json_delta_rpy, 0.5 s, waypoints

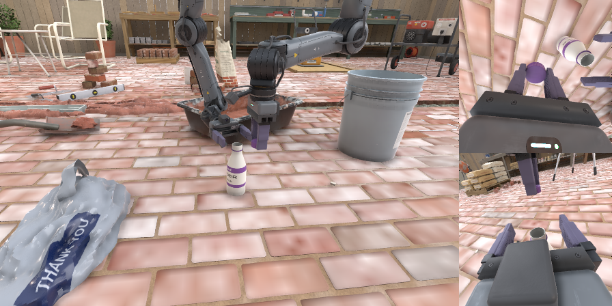R 186 -93 205, 76 64 -7, 64 -77 -1, 94. L 292 -9 247, 0 0 -100, -90 -44 0, 39. Base. Camera 944 49 522, -88 -19 -43, -22 98 1

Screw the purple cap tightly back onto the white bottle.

{"right": {"position": {"x": 12.8, "y": 9.6, "z": -126.7}, "rotation": {"roll": -17.3, "pitch": 19.1, "yaw": -3.1}}, "left": {"position": {"x": 0.5, "y": -0.1, "z": -0.1}, "grip": 0.31}}
